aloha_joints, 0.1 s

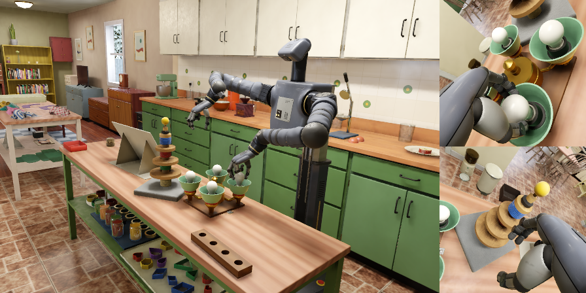R joints 111 53 -105 126 -116 77 -97, 497 -188 331, 0 0 -100, 99 -10 0, 55, tips 14 12 124, 24 82 125, 6 82 125, -10 40 66, -22 39 60. L joints 75 45 -106 132 26 -68 79, 405 89 146, 0 1 -100, -92 40 0, 41, tips 16 -18 125, 24 -74 125, 6 -74 125, -10 -40 60, -21 -40 55. Torso joints 743. Base. Camera 1110 1330 663, -42 -87 -26, -90 43 3
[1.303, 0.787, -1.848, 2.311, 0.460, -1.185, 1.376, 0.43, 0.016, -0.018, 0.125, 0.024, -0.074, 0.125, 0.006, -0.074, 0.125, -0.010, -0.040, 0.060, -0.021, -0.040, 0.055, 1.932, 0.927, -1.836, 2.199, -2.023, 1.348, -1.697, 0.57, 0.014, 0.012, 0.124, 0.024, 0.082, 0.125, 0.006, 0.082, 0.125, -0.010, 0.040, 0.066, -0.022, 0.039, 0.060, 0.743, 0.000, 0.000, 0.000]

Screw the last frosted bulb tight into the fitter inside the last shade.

[1.436, 0.870, -1.959, 2.240, 0.669, -0.763, 0.886, 0.27, 0.015, -0.029, 0.123, 0.023, -0.069, 0.125, 0.006, -0.069, 0.124, -0.010, -0.040, 0.058, -0.021, -0.040, 0.053, 1.931, 0.927, -1.837, 2.199, -2.025, 1.348, -1.697, 0.57, 0.014, 0.012, 0.124, 0.024, 0.082, 0.125, 0.006, 0.081, 0.125, -0.010, 0.040, 0.066, -0.021, 0.039, 0.060, 0.744, 0.000, 0.000, 0.000]
